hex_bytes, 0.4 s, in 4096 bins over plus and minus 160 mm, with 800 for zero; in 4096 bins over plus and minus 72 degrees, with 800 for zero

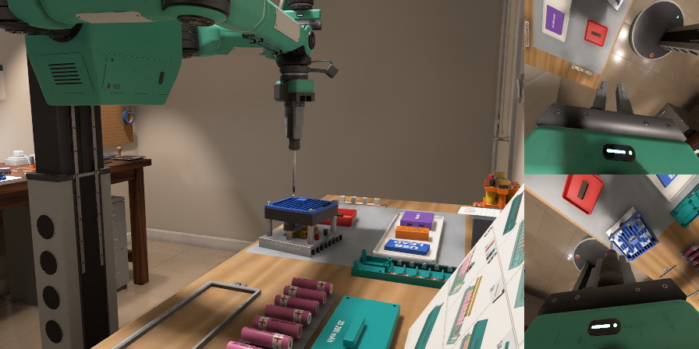R 74 64 1050, -1 100 1, 39 1 -92, 29. L 107 -133 1275, -1 100 -1, -98 0 18, 18. Base. Camera 309, 0 15 99, 100 1 0

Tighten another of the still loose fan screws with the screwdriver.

7FF80085A8018008C4FFF800800800800800800D6B800800800
